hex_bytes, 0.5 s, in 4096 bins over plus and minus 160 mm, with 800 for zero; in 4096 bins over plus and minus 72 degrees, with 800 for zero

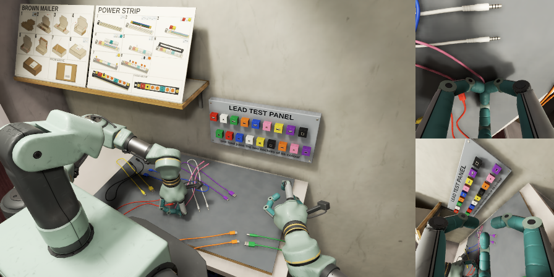R 191 614 608, 4 12 99, 0 99 -12, 24, tips 0 -20 132, 17 10 132, -17 10 132. L -154 784 693, 0 100 0, 65 0 -76, 0, tips 0 7 133, 7 -4 133, -7 -4 133. Base. Camera 799, -3 56 83, 100 6 0

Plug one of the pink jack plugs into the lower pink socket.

800800800800800800D41800800800800800800800800800755855689800800800FFF800800800800800800800800800800800800
